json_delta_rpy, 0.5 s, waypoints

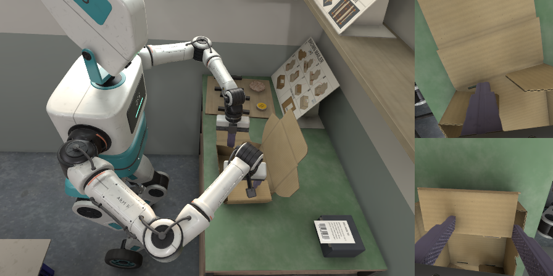R 510 -129 96, 6 26 -96, -100 0 -6, 96. L 483 73 32, 5 -20 -98, 100 -3 6, 0. Base. Camera 372 -629 897, 1 66 -75, 100 6 6

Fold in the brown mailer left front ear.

{"right": {"position": {"x": -1.1, "y": -4.0, "z": -19.8}, "rotation": {"roll": -0.7, "pitch": 3.6, "yaw": -1.3}, "grip": 0.74}, "left": {"position": {"x": -3.4, "y": -11.3, "z": -1.7}, "rotation": {"roll": -0.2, "pitch": 0.1, "yaw": -0.1}}, "base": {"forward": 0.1, "left": 0.2, "turn_left": 0.0}}
